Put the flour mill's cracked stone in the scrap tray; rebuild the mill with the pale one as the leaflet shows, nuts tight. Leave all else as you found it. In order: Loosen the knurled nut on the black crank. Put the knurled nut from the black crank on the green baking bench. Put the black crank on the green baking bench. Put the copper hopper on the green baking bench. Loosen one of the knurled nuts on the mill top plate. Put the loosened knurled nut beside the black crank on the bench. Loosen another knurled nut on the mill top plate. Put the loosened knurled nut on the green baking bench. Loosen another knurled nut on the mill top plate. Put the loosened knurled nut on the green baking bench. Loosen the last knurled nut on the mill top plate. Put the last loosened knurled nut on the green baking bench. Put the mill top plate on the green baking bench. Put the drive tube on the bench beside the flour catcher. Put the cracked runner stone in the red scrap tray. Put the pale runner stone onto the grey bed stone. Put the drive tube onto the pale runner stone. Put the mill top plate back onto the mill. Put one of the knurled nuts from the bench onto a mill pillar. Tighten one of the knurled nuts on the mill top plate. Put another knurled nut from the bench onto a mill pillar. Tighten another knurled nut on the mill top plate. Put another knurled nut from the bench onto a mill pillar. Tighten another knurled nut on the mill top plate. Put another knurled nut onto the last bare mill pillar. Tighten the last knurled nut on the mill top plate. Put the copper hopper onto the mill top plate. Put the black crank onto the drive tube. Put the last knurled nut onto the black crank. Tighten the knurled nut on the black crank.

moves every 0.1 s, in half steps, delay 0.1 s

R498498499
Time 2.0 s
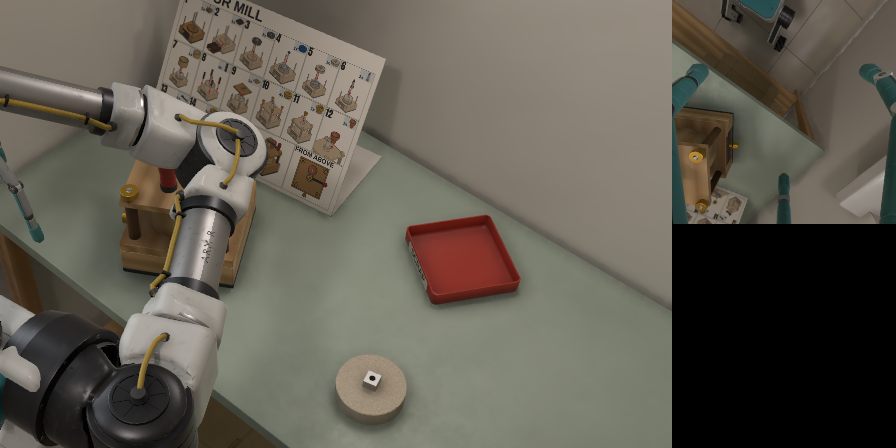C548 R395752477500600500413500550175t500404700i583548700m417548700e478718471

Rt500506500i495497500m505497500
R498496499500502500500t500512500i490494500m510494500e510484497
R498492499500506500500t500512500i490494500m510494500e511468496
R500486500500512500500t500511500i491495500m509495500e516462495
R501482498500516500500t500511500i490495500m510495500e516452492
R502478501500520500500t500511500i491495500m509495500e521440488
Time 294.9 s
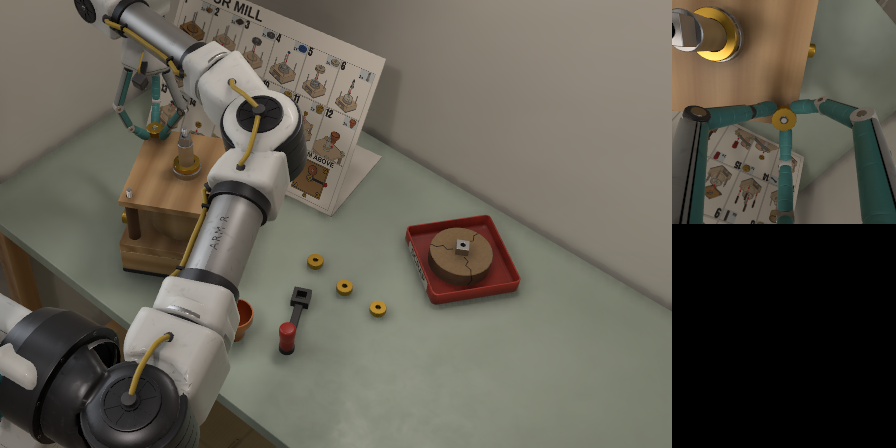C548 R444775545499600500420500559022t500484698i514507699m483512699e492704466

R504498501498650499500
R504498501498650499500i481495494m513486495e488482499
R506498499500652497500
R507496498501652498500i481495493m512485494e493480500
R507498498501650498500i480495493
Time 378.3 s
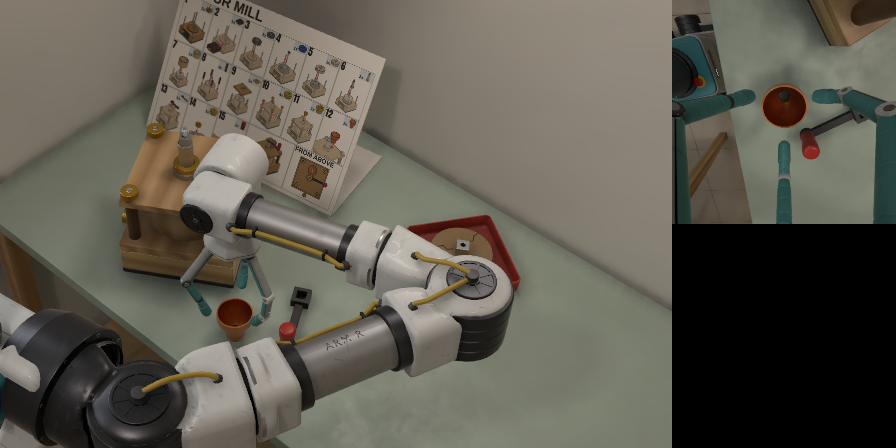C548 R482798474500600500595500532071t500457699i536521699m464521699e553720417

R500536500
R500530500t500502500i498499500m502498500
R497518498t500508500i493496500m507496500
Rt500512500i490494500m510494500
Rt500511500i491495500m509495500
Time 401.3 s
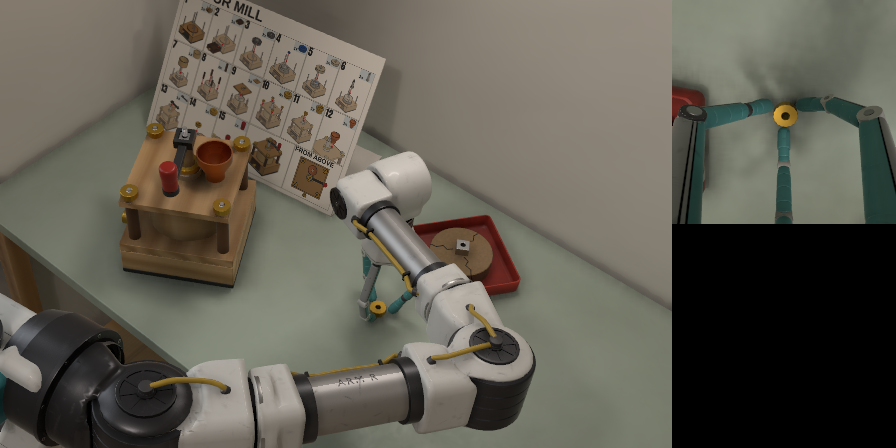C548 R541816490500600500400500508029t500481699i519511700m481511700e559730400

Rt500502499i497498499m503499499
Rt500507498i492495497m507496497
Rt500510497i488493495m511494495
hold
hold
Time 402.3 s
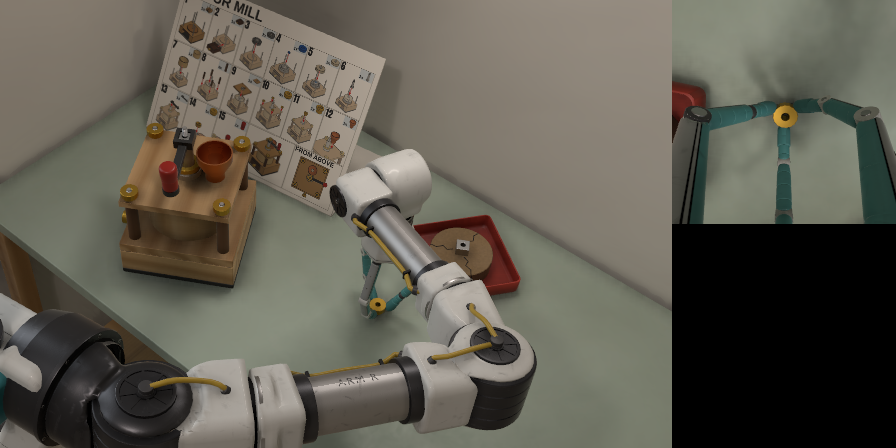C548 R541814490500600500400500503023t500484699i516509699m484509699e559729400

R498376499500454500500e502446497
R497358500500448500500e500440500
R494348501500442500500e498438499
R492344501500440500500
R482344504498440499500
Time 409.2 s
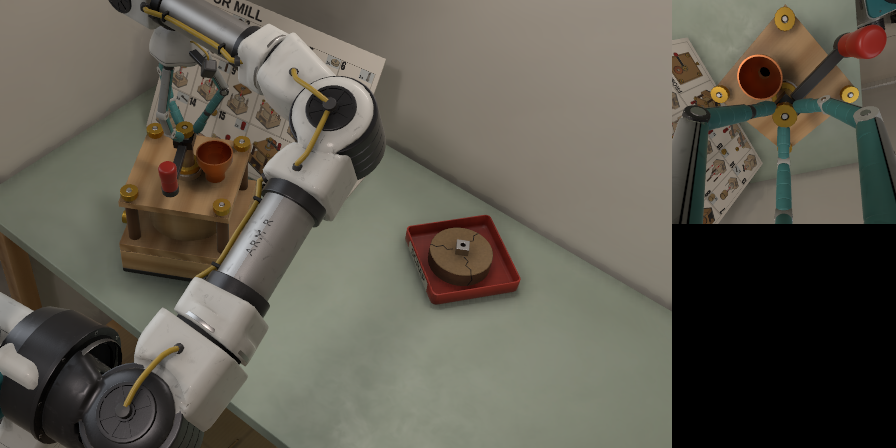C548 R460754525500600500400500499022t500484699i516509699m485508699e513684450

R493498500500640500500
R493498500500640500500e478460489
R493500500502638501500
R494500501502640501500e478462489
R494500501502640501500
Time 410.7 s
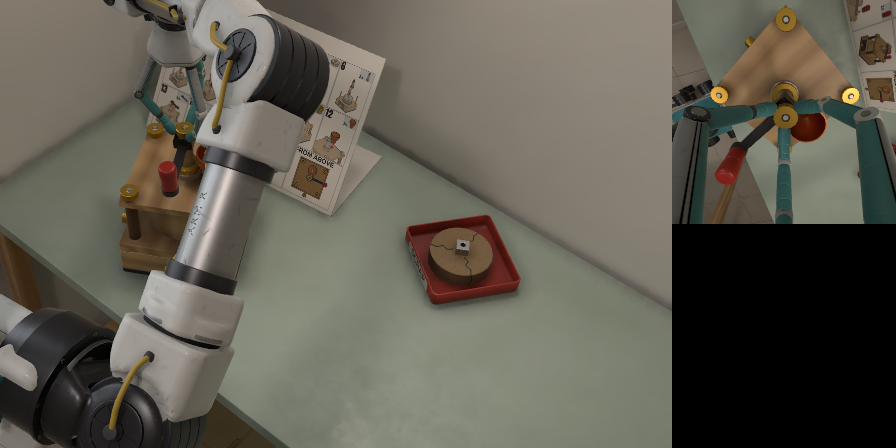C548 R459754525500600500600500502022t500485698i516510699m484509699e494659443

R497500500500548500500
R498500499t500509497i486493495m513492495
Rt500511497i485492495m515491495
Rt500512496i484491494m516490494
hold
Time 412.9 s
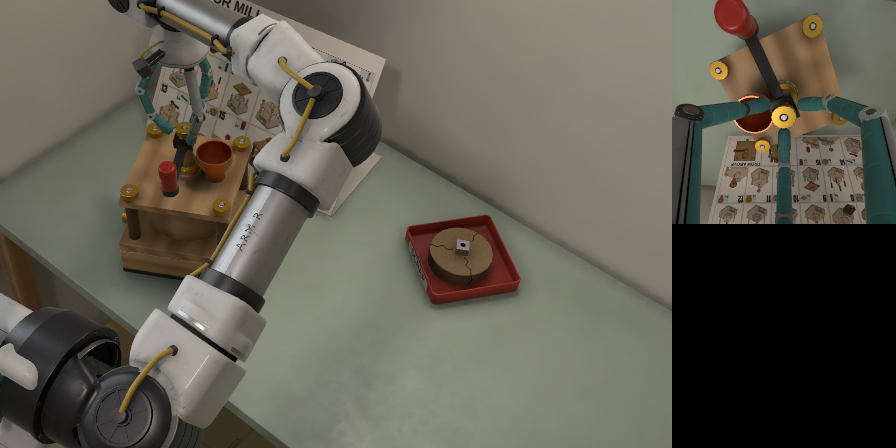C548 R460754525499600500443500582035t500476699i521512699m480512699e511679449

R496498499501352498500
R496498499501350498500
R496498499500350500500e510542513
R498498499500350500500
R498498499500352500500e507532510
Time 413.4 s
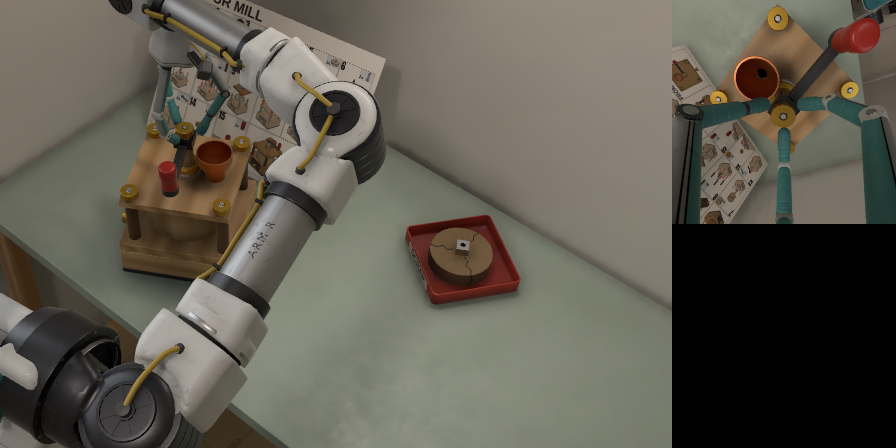C548 R460754525500600500401500484035t500476699i521512699m480512699e515687451

R497498498501352498500
R497498498501350498500e505526506
R497498498501376498500t500505500i496498500m503498500
R498498499500422500500
R498498499500492500500t500505500i496498500
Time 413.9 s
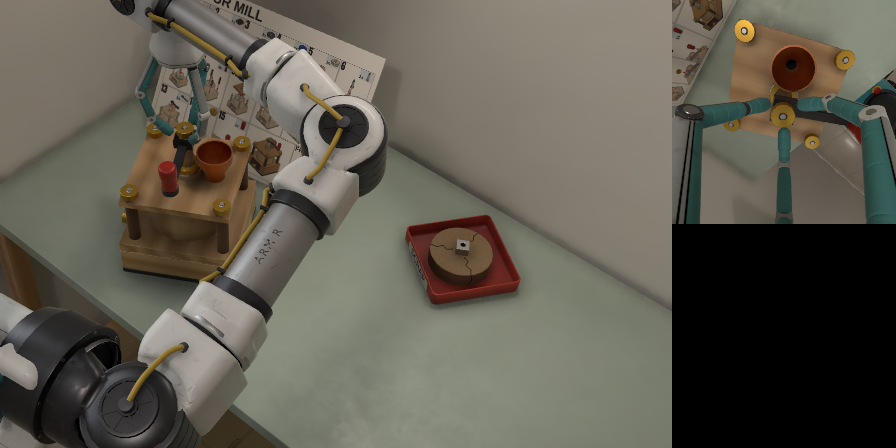C548 R460754525500600500468500405033t500477699i520512699m481512699e516693453

R498498499500564500500t500501500i497498500m503498500
R496498499498616499500
R497498498498640499500t500502499i499499500m500499500e492470491
R496498499500648500500t500508498i493496498m506496498
R497498500500650500500t500513496i487493495m512491495e491460488
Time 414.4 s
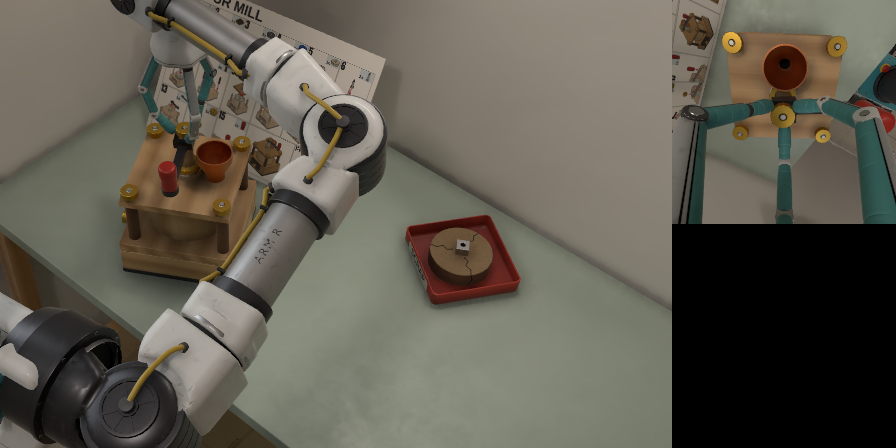C548 R460754525500600500432500426026t500480700i516509699m483511699e515692452

R498498499500650500500t500514495i483491493m517490493
R498498499500650500500t500513496i483492494m516490494
R496498499500648500500e489468492
R497498498500648500500m515489494
R497498500500650500500e483460490
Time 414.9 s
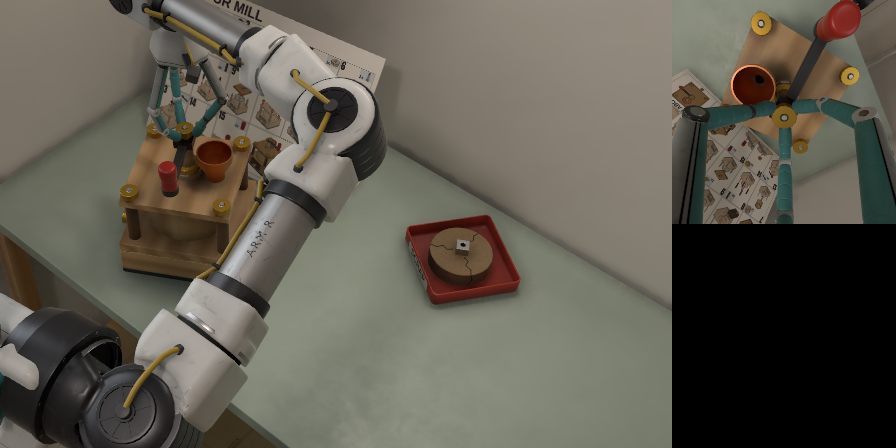C548 R460754525500600500404500529022t500484698i515508699m485510699e514684450

R497498500500650500500
R498498499500650500500e479462492
R498498499500650500500i482493493m514489494e477462490
R498498499500650500500e471456488
R498498499500650500500
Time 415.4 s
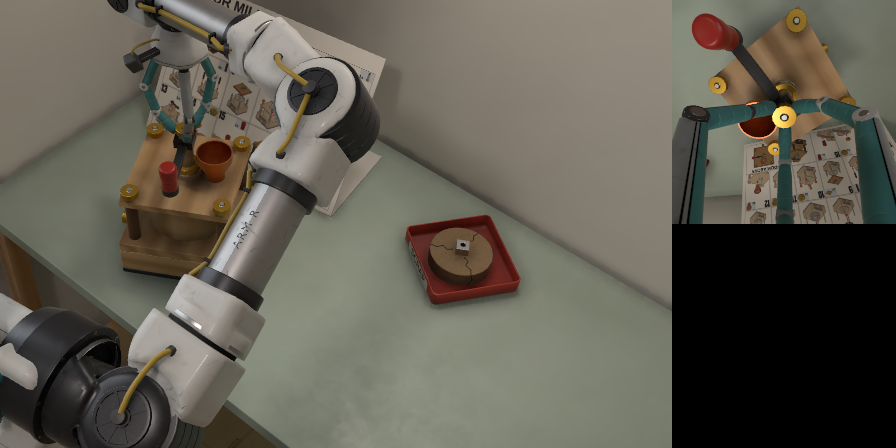C548 R460754525500600500484500599022t500484699i515508699m485510699e509675447

R500498500500650500500e466458489
R501498498500650500500
R500498497500650500500e458454486
R500498497498650499500
R500498497498650499500e447458490
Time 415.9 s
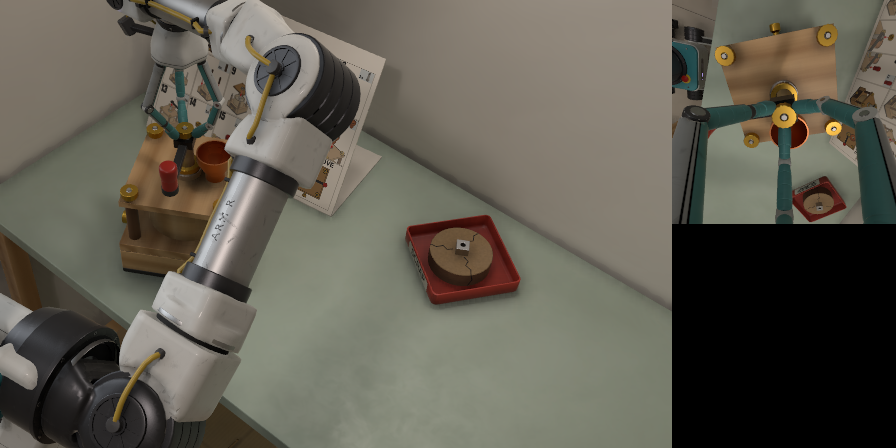C548 R460754525499600500582500557022t500483699i515508699m485510698e502665444

R500498497498648499500
R500498497501622498500
R498498496501574498500e468482496
R498498496500532500500
hold
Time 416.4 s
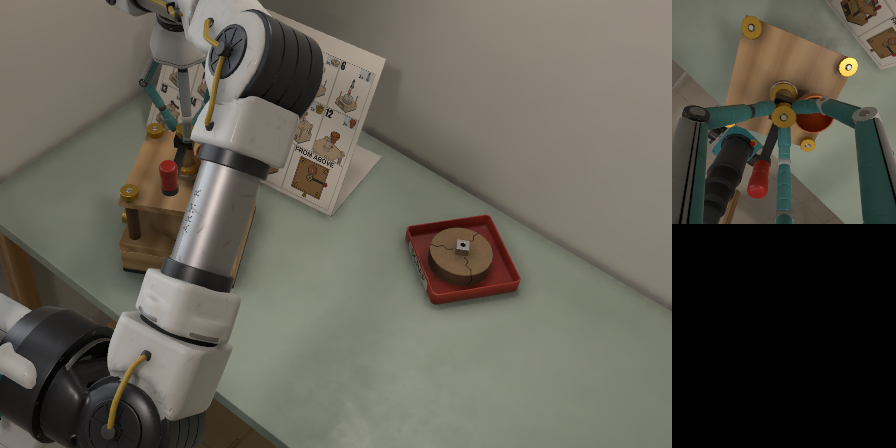C548 R460754525500600500594500465022t500483699i515508699m485509698e492657442

hold
hold
R498498496498500499500t500506498i491497497m507495497
R498498496498494499500t500500499i499500500m500500501
R498498496500452500500t500499500i501500500m499500500
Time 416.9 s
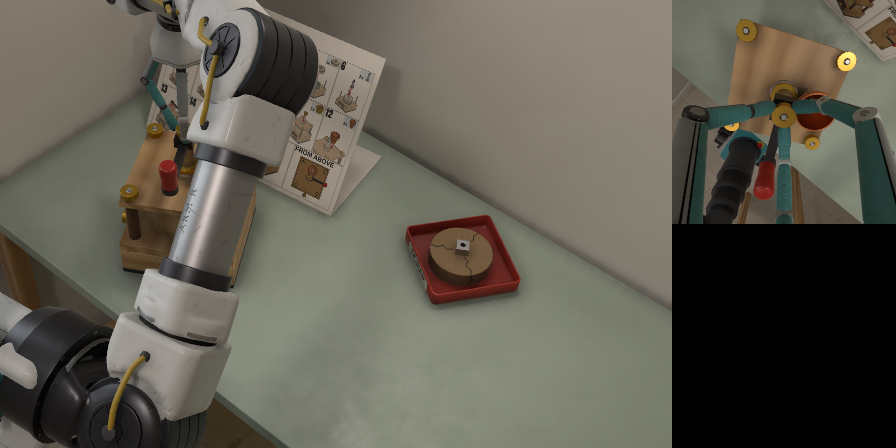C548 R460754525500600500592500461023t500482699i515508699m484509698e491657442

R498498496500404500500t500499500i501501500m499501500e539530512
R498498496500368500500t500498500i501501499m498501499
R498498499501354498500t500498500i502501500m498502500e548546519
R497498500500352500500t500498500m499501500
R497498500500352500500t500499500i501500500e542548517
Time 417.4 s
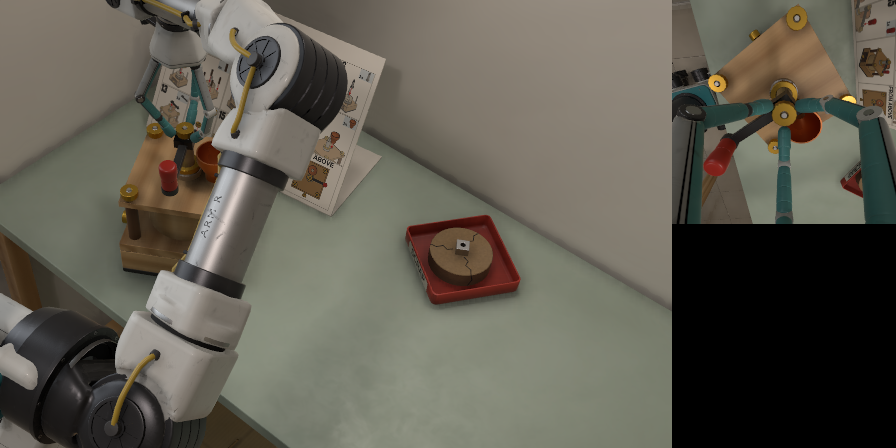C548 R460754525500600500593500538030t500479699i518511699m482511698e499662444

R497498500500350500500t500499500i501500500m499500500
R498498499500350500500t500499500i502501500e536548515
R497500498500350500500t500498501m498501501
R497500498500352500500e526544515
R496500499500352500500
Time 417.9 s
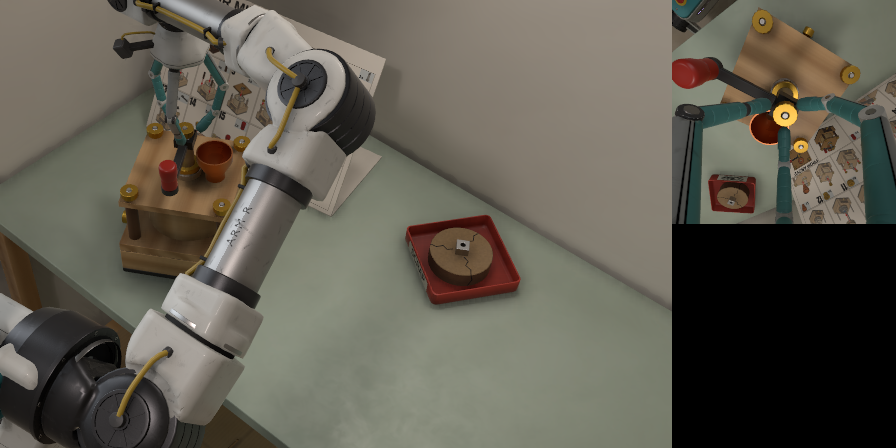C548 R460754525500600500506500600034t500476699i520511699m480512699e508672447

R496498499500352500500e521546516
R496498499500350500500
R498498499500350500500e516540512
R498498499500350500500
R497498500501350498500e509534512
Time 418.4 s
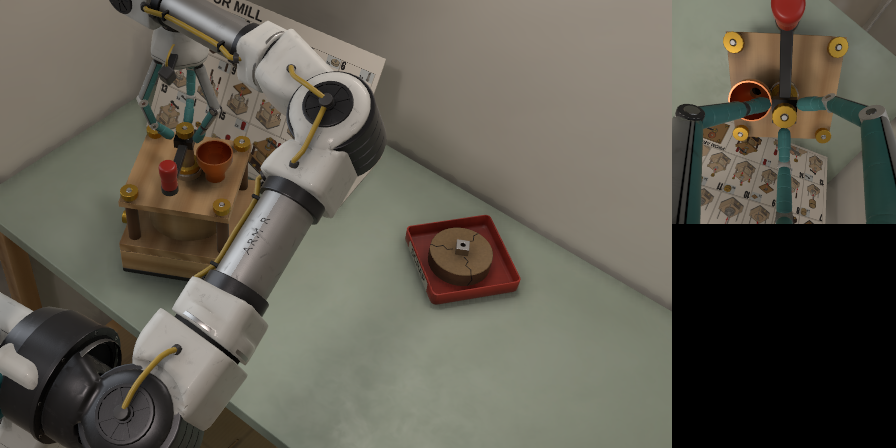C548 R460754525500600500413500549035t500476700i521512699m480512699e513682449

R496498499501350498500
R496498499501352498500
R497498498500352500500e508536513
R498500499500352500500
R497498500500350500500e504528508
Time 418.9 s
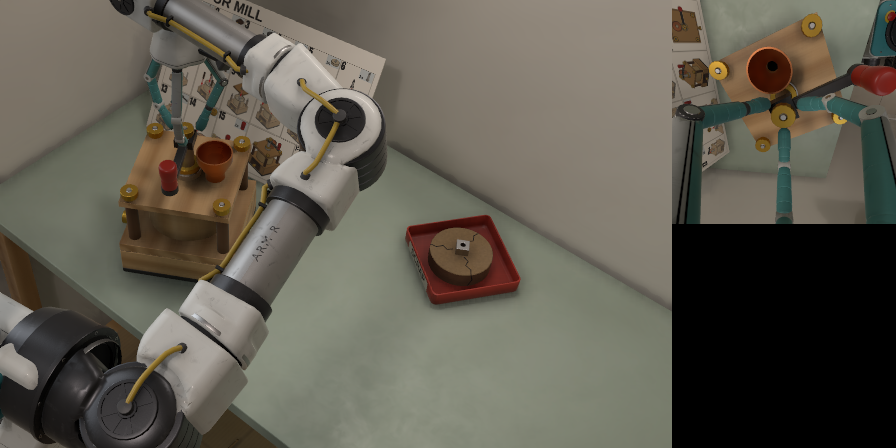C548 R460754525500600500418500443035t500476700i521512699m480512699e515690452

R497498498501358498500t500504500i498499501m502498500
R497498500501398498500t500506500i496498501m504497500
R496498499500454500500t500506500i496498500
R497498498500530500500t500504500i495498500m504498500
R497500498500592500500t500505498i494497498m506497498e498484496
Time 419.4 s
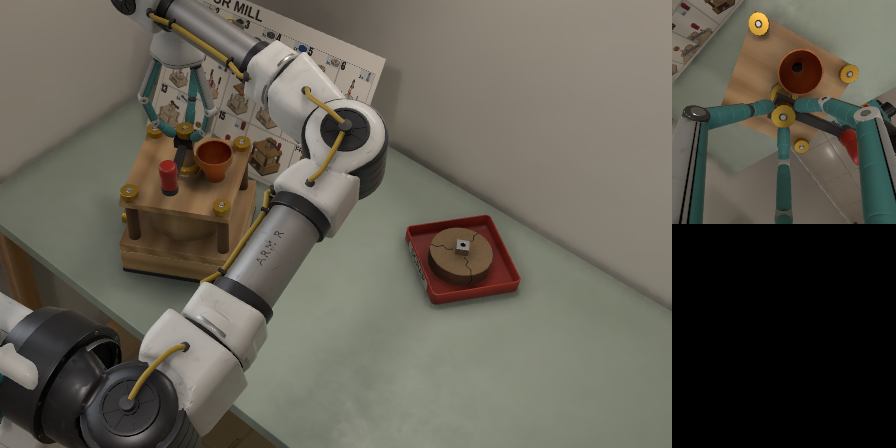C548 R460754525500600500478500402026t500481700i517510700m482510700e516695453

R497498498500630500500t500509496i490494496m510494496
R498498499498646499500t500510496i489494495m510493495
R498498499500648500500t500510497m510492496e491468496
R498498499500650500500i489495496
R497496498500650500500i488493496m511491496e490462490
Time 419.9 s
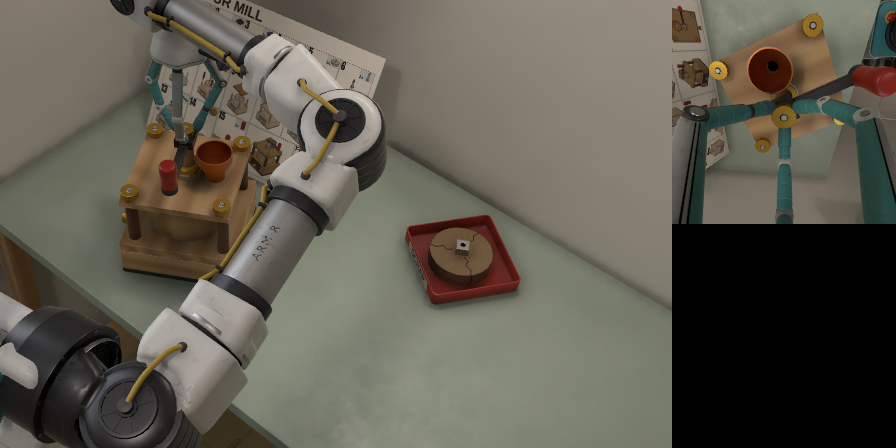C548 R460755525500600500407500463022t500483699i515509699m485510699e515690452

R497498498500650500500t500510497m512490496
R498496499500650500500t500512497i486492495m514489495e484460491
R498496499500650500500t500512496i485491494m514489494
R498496499500650500500e482462491
R498498499500650500500m514488494
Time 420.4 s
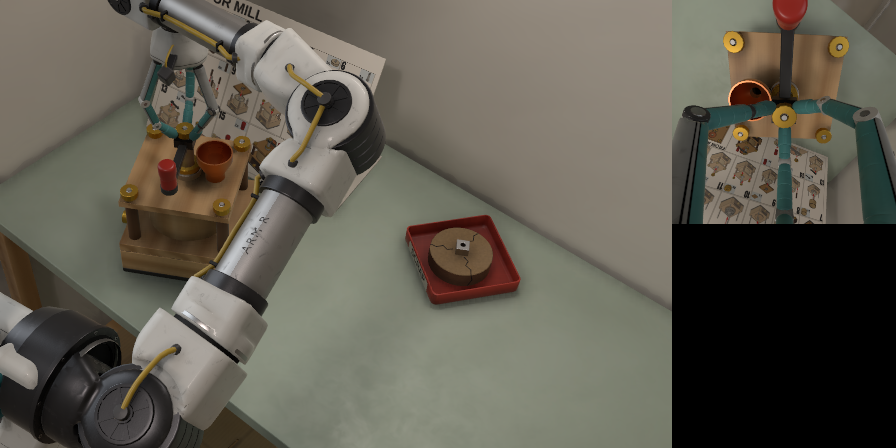C548 R460755525500600500426500567022t500483699i515509699m485510699e513681449

R498496499500650500500i484491494e477460490
R498496499500650500500
R498498499500650500500e472456487
R498498499500650500500
R498496499500648500500e464456488
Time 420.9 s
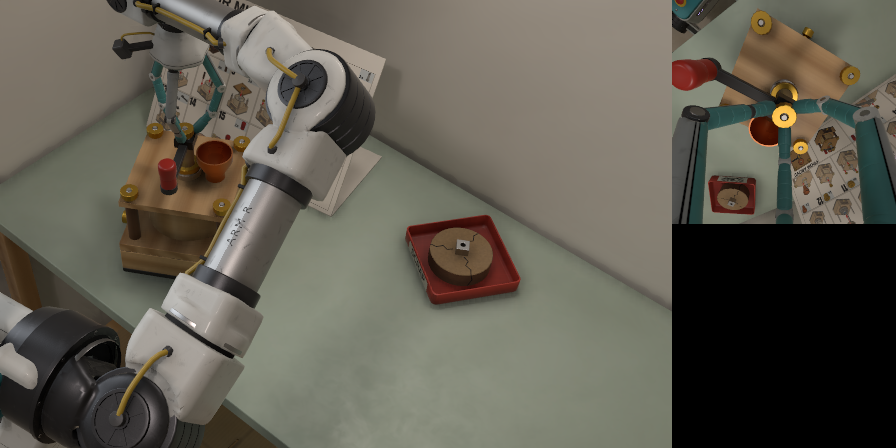C548 R460755525500600500529500596022t500483699i515508699m485509699e508673447

R498496499500648500500
R498496499500650500500e456456489
R497498498500650500500i483493494m512488495
R497498498500650500500e446458489
R497498498500642500500
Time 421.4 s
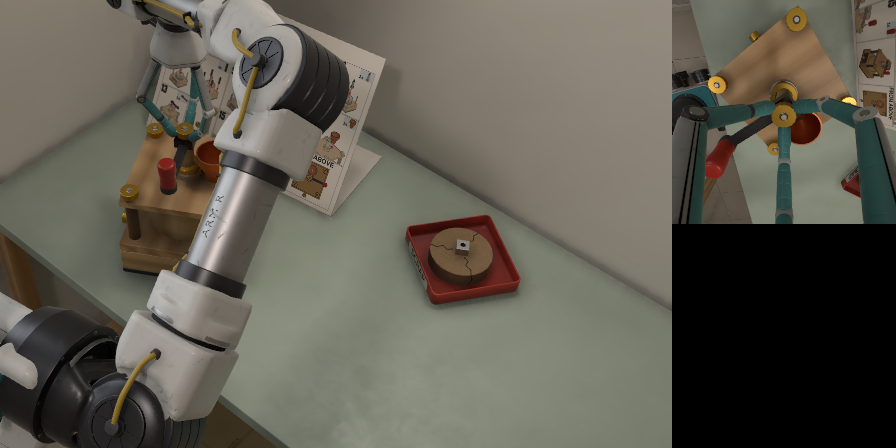C548 R460755525500600500599500516022t500483699i515508699m485509699e500663444

R500496497500600500500
hold
hold
R497496498500504497500
Ri485492494
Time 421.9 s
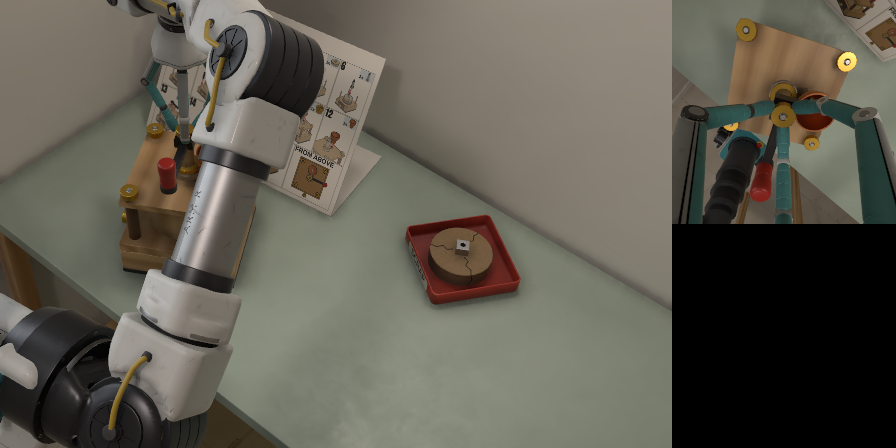C548 R460755525499600500592501462022t500482699i514508699m484508699e493657442

hold
hold
R497496498500500500500t500507498i493496497m507495497
R497498498500494500500t500501500i500501500m500500501
R497498498500452500500t500499500i501501500m499500500e520516507
R497498498500404500500t500498500i501501500m498500500
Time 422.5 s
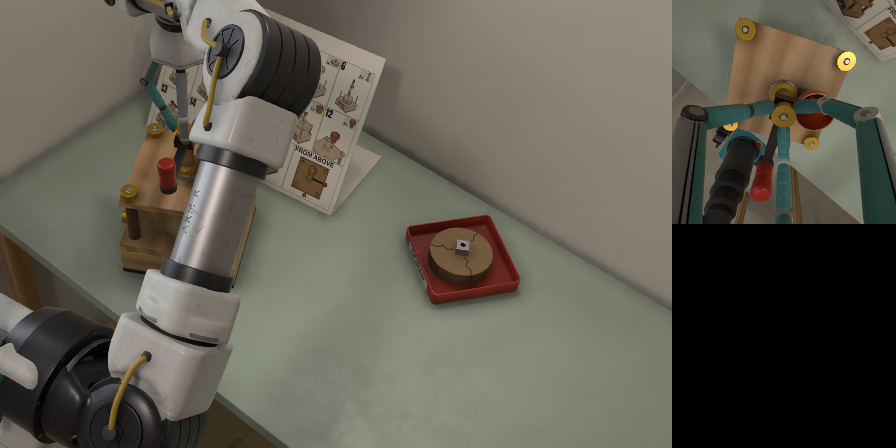C548 R460755525500600500593500464024t500481699i516509699m484509699e492657442

R498498499500368500500t500498500i501500500m498501500e551542516
R498498499500356500500t500498500i501500500m498501500
R498498499500352500500t500499500m499501500e548548516
R498498499500350500500i502501500m499501500
R497498500500350500500e539548514
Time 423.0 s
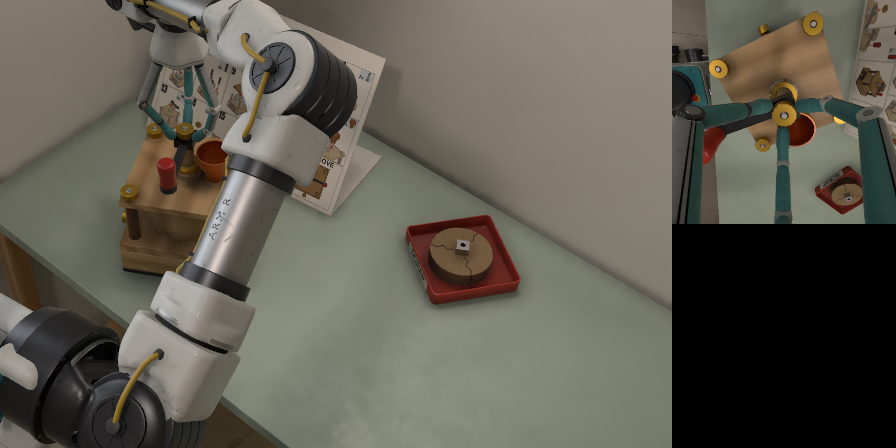C548 R460755525500600500582500557029t500479699i518511699m481509699e502665444

R496498499500350500500t500499500
R496498499500352500500i501500500m499501500e528546516
R497500498500352500500
R498500499500352500500t500499500m499501500e524546515
R498498499500350500500
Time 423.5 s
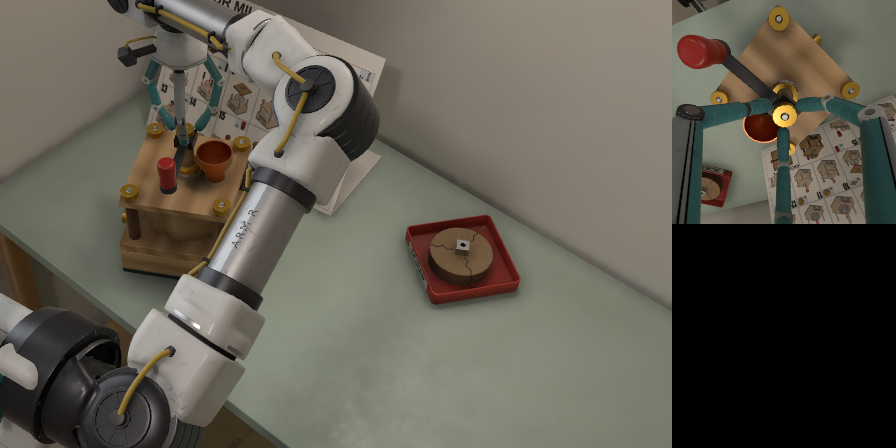C548 R460755525500600500484500599032t500478699i520511699m480511699e510675447

R497498500500350500500e518544513
R496498499500350500500
R496498499501350498500e509538514
R497498500501352498500
R498498499501352498500e510536510
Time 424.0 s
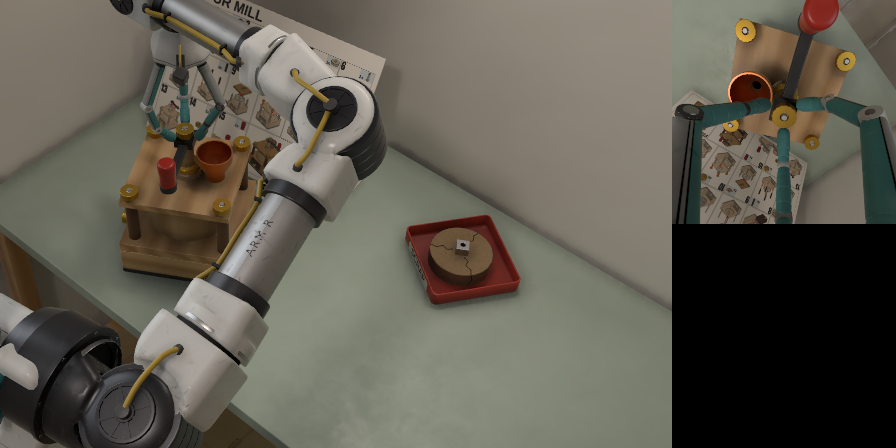C548 R460755525499600500404499529033t500477699i520511699m480511699e514684450

R497498498500350500500
R497498498500350500500e507532510
R497500498500350500500
R497500500501350498500e503530510
R496498499501350498500
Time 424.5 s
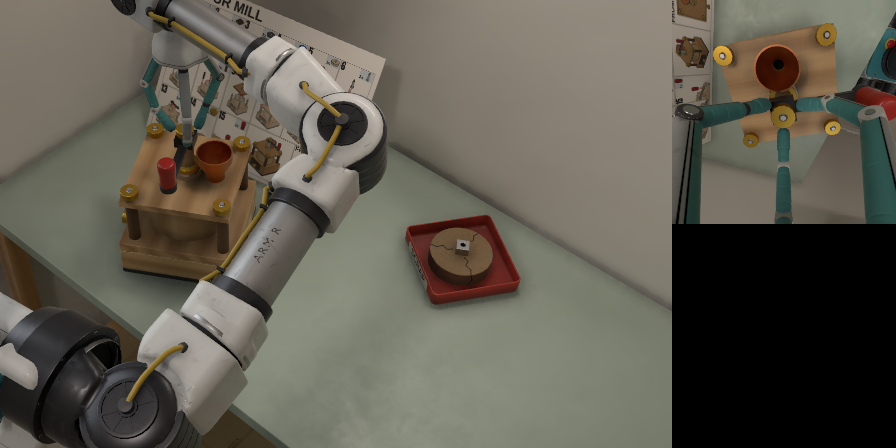C548 R460754525499600500433499426033t500477699i520511699m480511699e516691452

R496498499501350498500e500528510
R496498499500360500500
R498498499500400500500
R498498499
hold
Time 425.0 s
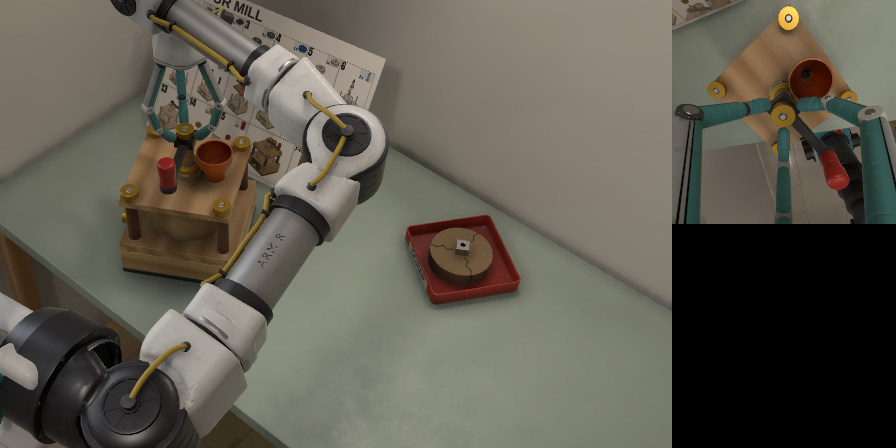C548 R460755525500600500522500403033t500477699i520511699m480511699e516697454

hold
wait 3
R496498499500498500500t500504500i496498500m504498500
R496498499500504500500
R496498499500546500500t500504500m504498500e498492499
R498498499500594500500t500499500i497498500m504498500
